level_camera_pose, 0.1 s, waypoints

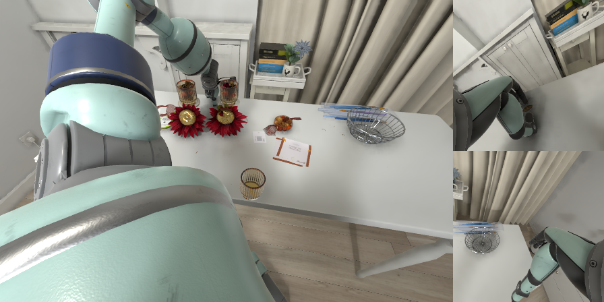R 489 109 266, 0 100 0, 82 0 57, 96, tips 15 -12 123, 21 106 124, 4 106 125, -13 107 122. L -62 460 728, -1 100 4, 14 4 -99, 11, tips 17 -29 106, 18 -66 108, 6 -43 75, -10 -40 67. Camera 456, -1 74 68, 100 1 0
R622527317500600500582500557096t500500500i500500500m500500500r500500500 L485615432499600504514504401011t500500500i500500500m500500500r500500500

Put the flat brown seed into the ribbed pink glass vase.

L484615432498600503514504401006t500496500i500504500
